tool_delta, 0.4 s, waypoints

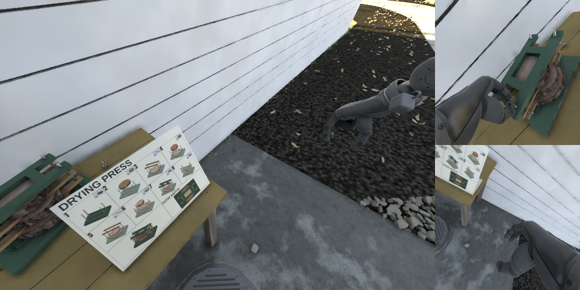R 354 348 342, 13 98 -17, -59 21 78, 54, tips 15 12 124, 24 81 126, 6 81 126, -10 40 66, -21 39 60. L -679 478 133, 0 100 0, 59 0 -81, 9, tips 15 -32 125, 24 -57 125, 7 -55 125, -10 -42 56, -22 -42 51. Base. Camera 685, 0 73 68, 100 0 0

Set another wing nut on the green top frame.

R500500500t500500500i500500500m500500500l500500500 L500502504500500500491t500484495i499507498m499509496r500500500l501501500 B500500500
